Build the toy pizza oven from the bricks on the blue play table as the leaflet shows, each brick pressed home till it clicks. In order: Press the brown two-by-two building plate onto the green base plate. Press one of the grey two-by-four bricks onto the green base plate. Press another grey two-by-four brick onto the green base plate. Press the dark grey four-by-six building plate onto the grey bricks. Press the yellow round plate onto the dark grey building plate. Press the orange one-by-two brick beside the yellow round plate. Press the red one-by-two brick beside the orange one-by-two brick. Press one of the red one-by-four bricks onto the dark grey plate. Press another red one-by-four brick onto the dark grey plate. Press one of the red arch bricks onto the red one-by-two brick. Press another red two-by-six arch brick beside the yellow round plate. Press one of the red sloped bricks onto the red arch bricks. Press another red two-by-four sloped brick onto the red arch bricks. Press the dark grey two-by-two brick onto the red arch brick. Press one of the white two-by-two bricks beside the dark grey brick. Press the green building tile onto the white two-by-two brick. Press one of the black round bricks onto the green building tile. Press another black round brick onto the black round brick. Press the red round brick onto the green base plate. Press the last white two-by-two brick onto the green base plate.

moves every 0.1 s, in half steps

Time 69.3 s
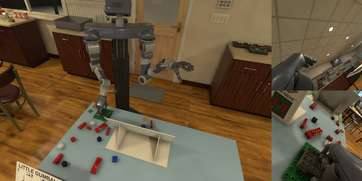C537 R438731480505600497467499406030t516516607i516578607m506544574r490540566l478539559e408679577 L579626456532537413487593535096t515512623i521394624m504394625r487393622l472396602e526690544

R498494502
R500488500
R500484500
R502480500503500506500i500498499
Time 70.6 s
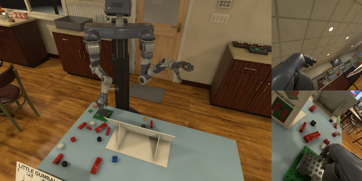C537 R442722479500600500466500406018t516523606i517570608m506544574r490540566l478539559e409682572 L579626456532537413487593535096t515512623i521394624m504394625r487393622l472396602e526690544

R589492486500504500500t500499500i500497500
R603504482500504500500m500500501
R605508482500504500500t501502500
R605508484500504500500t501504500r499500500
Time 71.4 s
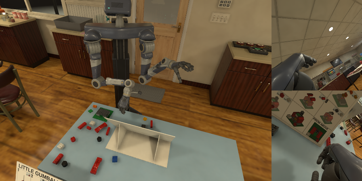C537 R486725471499600500460500408008t518530605i518562606m506543573r490540565l479539559e426689524 L579626456532538413487593535096t515512623i521394624m504394625r487393622l472396602e526690544

R607508483500504498500t500498501i499505502m500500501r500500501l500500501
R607508483500504498500i499503501
R603510482500504498500
R597514485502504498500
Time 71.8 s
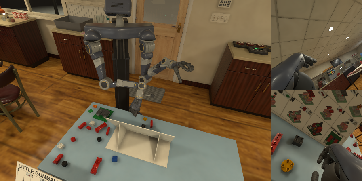C537 R507727467499600499457499410011t518528606i517566607m506543574r490540566l478539560e446680510 L579626456532538413487593535096t515512623i521394624m504394625r487393622l472396602e526690544

R585520486502504498500
R555528491
R524530495
R504520500
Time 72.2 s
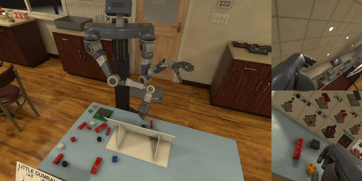C537 R523732465499600500454500411012t518528606i517566608m506543574r490540566l478539560e460671508 L579626456532538413487593535096t515512623i521394624m504394625r487393622l472396602e526690544

hold
hold
hold
hold
hold
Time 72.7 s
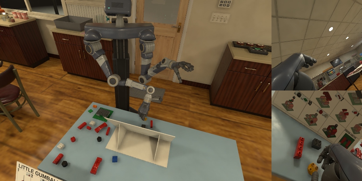C537 R524734465500600500455500411012t518528606i517566608m506543574r490540566l478539560e460671508 L579626456532538413487593535096t515512623i521394624m504394625r487393622l472396602e526690544

R498504500500512500500
R498510500500520500500
R500514502498516500500
R500514502498512500500
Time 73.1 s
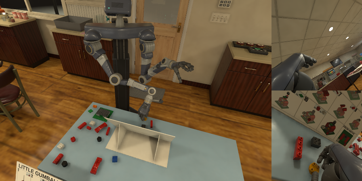C537 R524736464500600500446500416012t518528606i517566608m506543574r490540566l478539560e465668509 L579626456532538413487593535096t515512623i521394624m504394625r487393622l472396602e526690544

R498508500
hold
hold
Rt500504500i500496500
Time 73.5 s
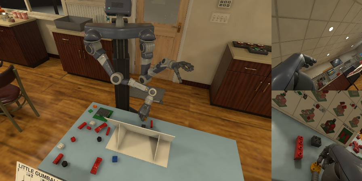C537 R524737464500600500444500417012t518528606i517566607m506543574r490540566l478539560e466667509 L579626456532537413487593535096t515512623i521394624m504394625r487393622l472396602e526690544

Rt500505500i501495500
hold
Rt500498500i501495500
Rt500500499i500498499l501500499
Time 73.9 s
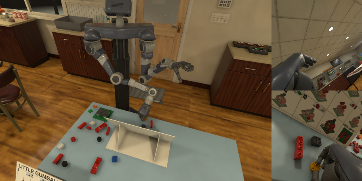C537 R524737464500600500444499417008t518530607i518563608m506543574r490540566l478539560e466667509 L579626456532537413487593535096t515512623i521394624m504394625r487393622l472396602e526690544

Rt500504498i500496498m500500497r500500497l501500497
Rt501508497i501495497
Rt501506498i501495498m500500497r500500497
Rt501504498i501495498m500500497r500500497l501500497
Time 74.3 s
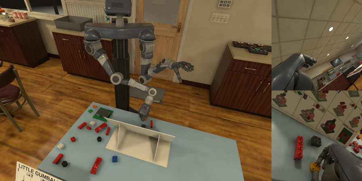C537 R524737464500600500444500417007t518530606i518562608m506543571r490540563l479539557e466667509 L579626456532537413487593535096t515512623i521394624m504394625r487393622l472396602e526690544

Ri500496499m500500497r500500497
Rm500500497r500500497
R498496502m500500497r500501497l500501498
R494478503t500504498i501496498m500500497
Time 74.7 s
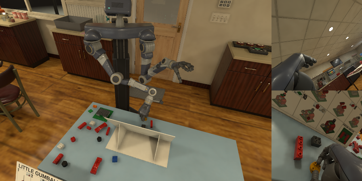C537 R524737464500600500444500417007t518531606i518562608m506544567r490540560l479539554e466667509 L579626456532537413487593535096t515512623i521394624m504394625r487393622l472396602e526690544

R484460504500498500500t500503499m500501498
R459456509500496500500r499501499l500501499
R431462512500494500500t500504498i501494497m500501499
R411472516500492500500t500505498m500500498r499501499l500501499
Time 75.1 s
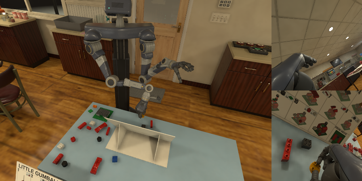C537 R516728466500600500446500416008t518531606i518562608m506544565r490541558l479541553e454675508 L579626456532537413487593535096t515512623i521394624m504394625r487393622l472396602e526690544

R404482519500492500500i501493496m500500498r500501498l500501499
R400488522500492500500t500507497i502492496
R400490520500492502500r500501498l500500499
R400490520500490502500r500501499
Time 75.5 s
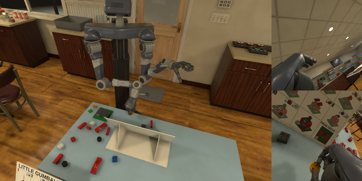C537 R494725470501600500451500413008t518531607i518562608m506544563r490542556l478542552e433686517 L579626456532537413487593535096t515512623i521394624m504394625r487393622l472396602e526690544

R400492520500490502500m500501499
R400492520498492500500
R400492520498492500500
R400492520500492502500
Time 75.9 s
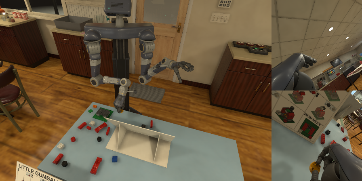C537 R472723474501600500458500409008t518531607i518562608m506545563r490543556l478542551e418690538 L579626456532537413487593535096t515512623i521394624m504394625r487393622l472396602e526690544

R399492518500492502500
R401496518498492500500
R402498520498492500500
R408504519498494500500
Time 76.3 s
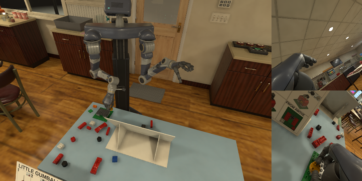C537 R451722478501600500464500407008t518531607i519562608m506545563r490543556l478542551e411685564 L579626456532537413487593535096t515512623i521394624m504394625r487393622l472396602e526690544

R419510516498494502500
R445518510
R471524507500498500500
R488518503
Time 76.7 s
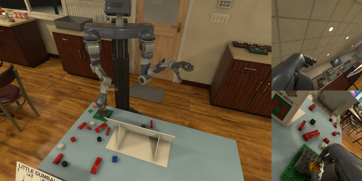C537 R438726480500600500467500406008t518531607i519562608m506545563r490543556l478542551e410680576 L579626456532537413487593535096t515512623i521394624m504394625r487393622l472396602e526690544

hold
hold
hold
R500502502500498502500
R500506502
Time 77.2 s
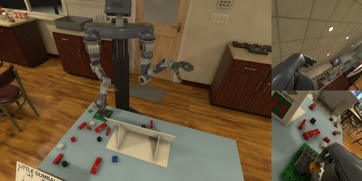C537 R438727480500600500467500405008t518531607i519562608m506545563r490543556l478542551e410680576 L579626456532537413487593535096t515512623i521394624m504394625r487393622l472396602e526690544

R500508502
R500506502
hold
R498500502t499505497i500494497
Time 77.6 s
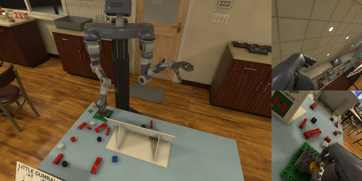C537 R438728480499600500468500405008t518531607i519562608m506545563r490543556l478542551e410680576 L579626456532537413487593535096t515512623i521394624m504394625r487393622l472396602e526690544

Rt499503498i500496498
Rm500499501r500500501
Rm500499502l501500501
hold
R500504502
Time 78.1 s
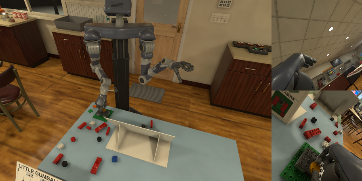C537 R438728480499600500468500405008t518531607i518562608m506544564r490543557l479542552e410680576 L579626456532537413487593535096t515512623i521394624m504394625r487393622l472396602e526690544

R500508502
R498512500i501495498r500500501
R498514500t500504498i501494498r499500500
R498516500t500505498m500500499r500500499
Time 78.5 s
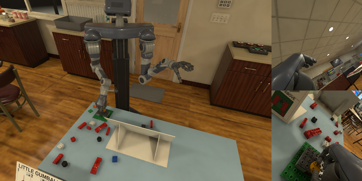C537 R438729480499600499468499405008t518531606i518563607m506544564r490543558l479542552e410680576 L579626456532537413487593535096t515512623i521394624m504394625r487393622l472396602e526690544

R498516502t500506498i501493498l500500499
R498520502i501492498
R498522502502500502500t500507497i501491497
R500524502m500501499
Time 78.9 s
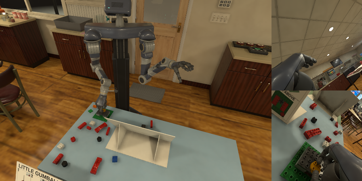C537 R438729480499600498468498405008t518531606i518563607m506544564r490543556l478542551e410679576 L579625457532537413487593535096t515512623i521394624m504394625r487393622l472396602e526690544

hold
hold
R498510502t500504499i501495499
R498500502t500500501i500499500m500499501
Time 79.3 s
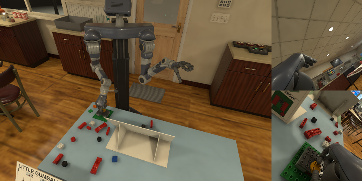C537 R438729480499600499468499405008t518531606i518563607m506545563r490543556l478542551e410680576 L579626456532537413487593535096t515512623i521394624m504394625r487393622l472396602e526690544

R498498502t500498500i500501500
R500496502i500502500
R500494502t500498500
R498492502m500500502r500499502l500499501
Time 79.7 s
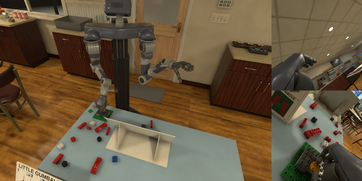C537 R438728480499600500468499405011t518529606i518564607m506544564r490543556l478542551e410680576 L579626456532537413487593535096t515512623i521394624m504394625r487393622l472396602e526690544

R496476502i500501500m500499506r500499504l500499504
R491462509500498500500t499498500i499503500m500499507r500499503l500499503
R469462526500496500500m500499507r500499506l501499506
R443474545500494500500m500500505e473452562
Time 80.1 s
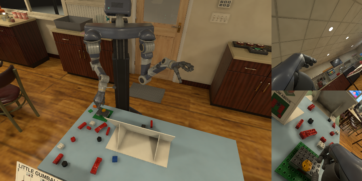C537 R433722484499600500470500405013t517527606i517567607m506543572r490541562l479540556e409677580 L579626456532538413487593535096t515512623i521394624m504394625r487393622l472396602e526690544

R430492559500492498500r500499505
R427508561500492498500l500500502
R434524552500492500500
R448534540500494500500m500500501
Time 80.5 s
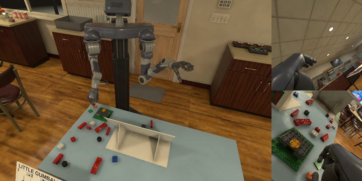C537 R418725496500600500476500403014t517527606i517568607m506543574r490540566l479540559e401662595 L579625456532537413487593535096t515512623i521394624m504394625r487393622l472396602e526690544

R469538526500496500500
R487536512
R498522502
hold
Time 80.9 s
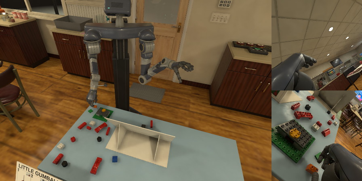C537 R415731498500600500477500403014t517527606i517568607m506543574r490540566l479540559e400658597 L579626456532537413487593535096t515512623i521394624m504394625r487393622l472396602e526690544

hold
hold
R500510500
R500520500
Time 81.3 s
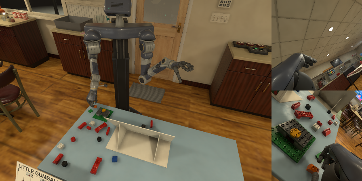C537 R415731498500600500477500403014t517527606i517568607m506543574r490540566l479540559e401659597 L579626456532537413487593535096t515512623i521394624m504394625r487393622l472396602e526690544

R498524500
R498522502
R500512502
hold
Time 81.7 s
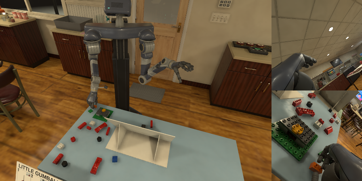C537 R415736498500600500477500403014t517527606i517568607m506543574r490540566l479540559e402660596 L579626456532537413487593535096t515512623i521394624m504394625r487393622l472396602e526690544

hold
Rt501504500i501496500
hold
Rt501504500i501496500
Ri500496500
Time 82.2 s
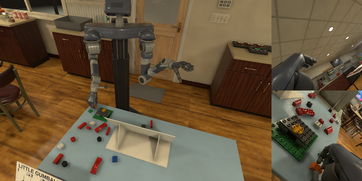C537 R415736498500600500477500403008t518530606i518564607m506543574r490540566l479540559e402660596 L579626456532537413487593535096t515512623i521394624m504394625r487393622l472396602e526690544

Rt500502500i500496500
Ri500496500
Rt500502500i501496500
Rt500499500i500500501
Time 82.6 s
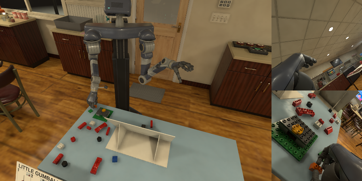C537 R415736498500600500477500403004t518532606i518560608m506543574r490540566l479540559e402660596 L579626456532537413487593535096t515512623i521394624m504394625r487393622l472396602e526690544

Rt501504498i501495498m500500498r500500499l500500499
Rt501510495i502490494m500500497r500500497l500500497
Rt501515493i502487492m500500497
Rt501514493m500500497r500500497l501501497
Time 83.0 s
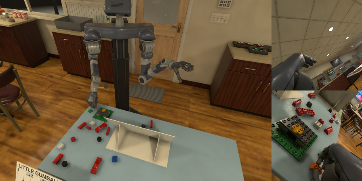C537 R415736498500600500477500403003t518533606i518559608m507543571r490540563l478540557e402660596 L579626456532537413487593535096t515512623i521394624m504394625r487393622l472396602e526690544

Rt501516492i503485491m500500497r500500497l501501498
Rm500500497l501501498
Rt501515492m500500497r500500497l500500498
Rm500500497l500500498
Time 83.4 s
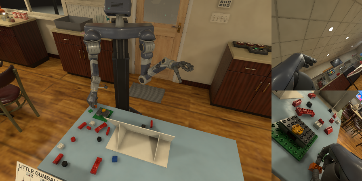C537 R415736498500600500477500403003t518533606i520559608m507543568r491540560l479541554e402660596 L579626456532537413487593535096t515512623i521394624m504394625r487393622l472396602e526690544

Rm500500497r500501497l500500498
R500488500
R502466498500502498500m500500497l500501498
R513446486500506498500m500501498r499501499e498504496
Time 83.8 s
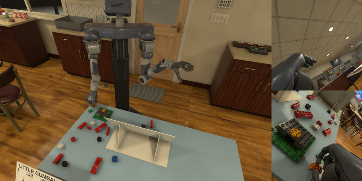C537 R416731498500600500475500403003t518534606i520559608m507544564r491541557l479541552e401659597 L579626456532537413487593535096t515512623i521394624m504394625r487393622l472396602e526690544

R528436466500510500500e514532478
R546444446500514500500e533564452
R558464431500516500500m500501499r500501499e541586425
R564482424500516502500e539590405
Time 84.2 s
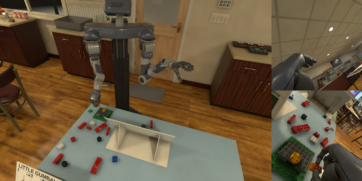C537 R427721485500600500465500406004t518534606i520559608m507545563r490542556l478542551e407671587 L579626456532537413487593535096t515512623i521394624m504394625r487393622l472396602e526690544

R560494429500514502500
R546504444500512500500
R528518466500508498500
R513518486
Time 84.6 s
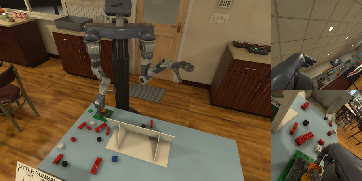C537 R435723474500600500458500409004t518534606i520559608m507545563r490542556l478542551e412683569 L579626456532538413487593535096t515512623i521394624m504394625r487393622l472396602e526690544

R504508498
hold
R500500502
hold
R500500502498502502500
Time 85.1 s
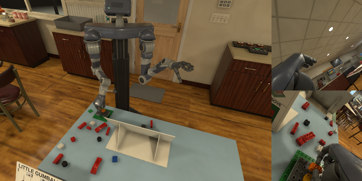C537 R436723474500600500458500409004t518534606i520559608m507545563r490542556l478542551e412684569 L579626456532538413487593535096t515512623i521394624m504394625r487393622l472396602e526690544

R498502502496504504500t502515492r500501499
R498504502
R500506502
R500508502
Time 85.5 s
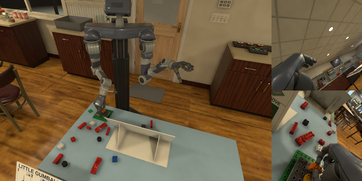C537 R436724474498600498456498410004t518534606i520559608m507545563r490543556l478542551e412683569 L579626456532537413487593535096t515512623i521394624m504394625r487393622l472396602e526690544

R500508504
R500506504
R500506504
R500506504
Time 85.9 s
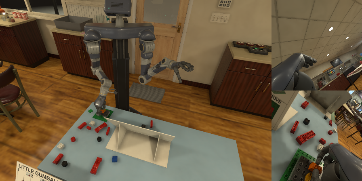C537 R436726474498600498456498410004t518534606i520559608m507545563r490543556l478542551e412683569 L579626456532537413487593535096t515512623i521394624m504394625r487393622l472396602e526690544

R498506504
R498504502
R498502502500502500500
hold
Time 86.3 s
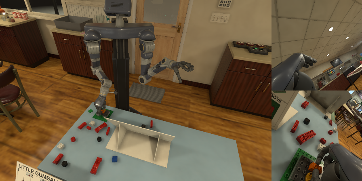C537 R436726474498600498456497410004t518534606i520559608m507545563r490543556l478542551e412683570 L579626456532537413487593535096t515512623i521394624m504394625r487393622l472396602e526690544

hold
hold
R500506502
R498510502
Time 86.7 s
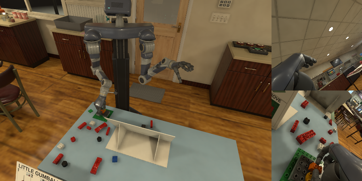C537 R436727474498600498456497410004t518534606i520559608m507545563r490543556l478542551e412683570 L579626456532537413487593535096t515512623i521394624m504394625r487393622l472396602e526690544

R498514502t503515493
R498514502
R498516502
R498520502
